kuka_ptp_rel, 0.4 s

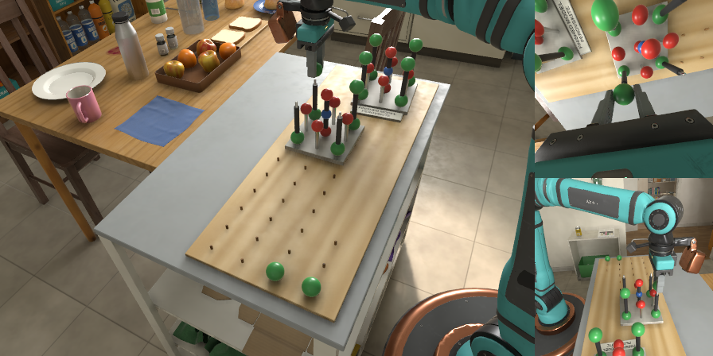R joints 30 8 91 0 81 -30, 648 -341 178, 0 0 -100, 0 100 0, 34. Camera 288 502 689, 39 -61 -69, -88 -47 -7

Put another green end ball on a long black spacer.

PTP_REL {A1 -0.03, A2 -0.05, A3 0.73, A4 0.00, A5 -0.66, A6 0.03}
GRIP(24.5)
